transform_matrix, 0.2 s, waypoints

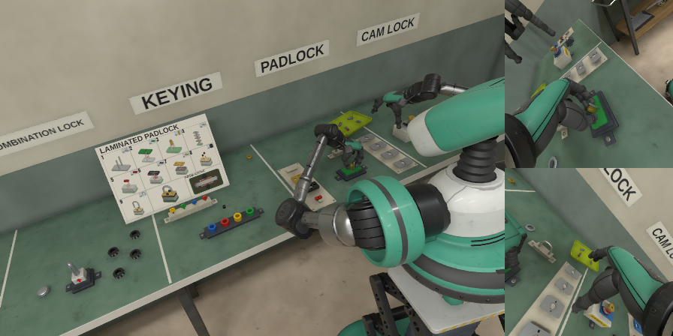R 584 -141 1033, 20 0 -98, 92 33 19, 96, tips 15 -12 123, 24 105 124, 6 106 125, -10 40 66, -21 39 60. L 513 27 905, 3 -3 -100, -20 98 -4, 19, tips 15 -30 124, 24 -64 126, 6 -64 125, -10 -40 66, -22 -39 59. Camera -357 510 1701, 78 -9 -62, -22 -97 -13
right matrix: -0.324 0.924 0.205 0.584 0.943 0.332 -0.002 -0.141 -0.070 0.193 -0.979 1.033; gripper: 0.096; thumb: 0.015 -0.012 0.123; index: 0.024 0.105 0.124; middle: 0.006 0.106 0.125; ring: -0.010 0.040 0.066; little: -0.021 0.039 0.060
left matrix: -0.980 -0.200 0.026 0.513 -0.200 0.979 -0.033 0.027 -0.019 -0.038 -0.999 0.905; gripper: 0.019; thumb: 0.015 -0.030 0.124; index: 0.024 -0.064 0.126; middle: 0.006 -0.064 0.125; ring: -0.010 -0.040 0.066; little: -0.022 -0.039 0.059

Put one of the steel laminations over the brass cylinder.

right matrix: -0.247 0.967 0.066 0.565 0.969 0.249 -0.012 -0.154 -0.028 0.061 -0.998 1.019; index: 0.023 0.106 0.124; little: -0.021 0.038 0.060
left matrix: -0.980 -0.199 0.027 0.513 -0.200 0.979 -0.033 0.027 -0.019 -0.038 -0.999 0.905; thumb: 0.015 -0.031 0.124; little: -0.021 -0.039 0.059
